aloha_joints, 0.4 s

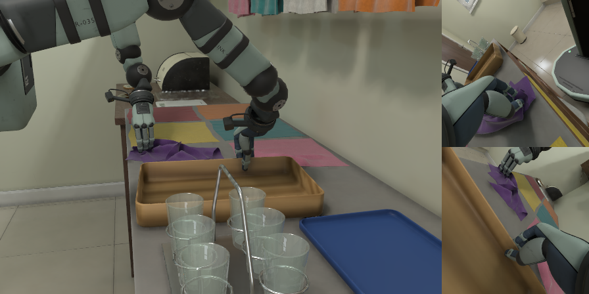R joints 111 6 16 71 -26 -38 -74, 555 -49 29, 0 0 -100, -1 100 0, 0, tips 13 33 104, 16 46 105, 3 45 105, -10 43 102. L joints 131 17 -14 123 -35 -19 -106, 355 191 17, 0 0 -100, 3 100 0, 0, tips 15 -39 101, 16 -51 105, 3 -37 105, -9 -35 100. Torso joints 675. Base. Camera 243 -877 342, 28 91 -29, 95 -30 0
[2.290, 0.302, -0.242, 2.153, -0.611, -0.325, -1.850, 0.00, 0.015, -0.039, 0.101, 0.016, -0.051, 0.105, 0.003, -0.037, 0.105, -0.009, -0.035, 0.100, 1.936, 0.100, 0.275, 1.232, -0.454, -0.666, -1.285, 0.00, 0.013, 0.033, 0.104, 0.016, 0.046, 0.105, 0.003, 0.045, 0.105, -0.010, 0.043, 0.102, 0.675, 0.000, 0.000, 0.000]

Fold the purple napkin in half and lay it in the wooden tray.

[2.291, 0.302, -0.243, 2.153, -0.611, -0.325, -1.850, 0.00, 0.016, -0.056, 0.091, 0.017, -0.036, 0.099, 0.005, -0.029, 0.100, -0.009, -0.035, 0.100, 1.936, 0.100, 0.275, 1.233, -0.453, -0.666, -1.285, 0.16, 0.013, 0.025, 0.104, 0.017, 0.055, 0.105, 0.003, 0.053, 0.105, -0.010, 0.051, 0.102, 0.675, 0.000, 0.000, 0.000]
